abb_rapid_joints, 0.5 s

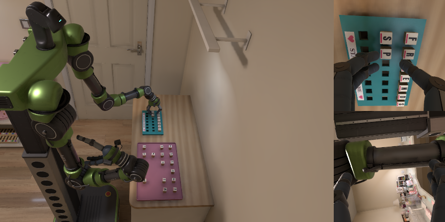R joints 17 0 129 0 108 0, 176 -249 582, -95 29 -11, 10 -4 -99, 126, tips 0 -75 146, 12 74 147, -12 74 147. L joints 39 12 71 33 -53 126, 514 503 67, 3 1 -100, 100 -5 3, 34, tips 0 26 145, 12 -25 147, -12 -25 147. Torso joints 785. Base. Camera 389 -869 1410, 12 71 -69, 99 -7 10
T_ROB_R: MoveAbsJ [17.3,-0.1,128.8,0.0,107.6,0.2], vmax, fine, tool0;
T_ROB_R: g_MoveTo 126.1;
T_ROB_R: Set_thumb [0.0,-74.8,145.6];
T_ROB_R: Set_index [11.5,73.6,146.7];
T_ROB_R: Set_middle [-11.5,73.6,146.7];
T_ROB_L: MoveAbsJ [38.6,12.4,70.5,32.7,-53.2,125.5], vmax, fine, tool0;
T_ROB_L: g_MoveTo 33.6;
T_ROB_L: Set_thumb [0.0,26.0,145.1];
T_ROB_L: Set_index [11.5,-24.8,146.5];
T_ROB_L: Set_middle [-11.5,-24.5,146.8];
Set_torso [784.7];
Set_base [0.0,0.0,0.0];

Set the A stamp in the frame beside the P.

T_ROB_R: MoveAbsJ [17.2,-0.1,128.7,0.0,107.6,0.2], vmax, fine, tool0;
T_ROB_L: MoveAbsJ [31.3,2.8,76.6,60.9,-33.4,102.3], vmax, fine, tool0;
T_ROB_L: g_MoveTo 52.9;
T_ROB_L: Set_thumb [0.0,35.1,145.0];
T_ROB_L: Set_index [11.5,-34.2,146.4];
T_ROB_L: Set_middle [-11.5,-34.5,146.6];
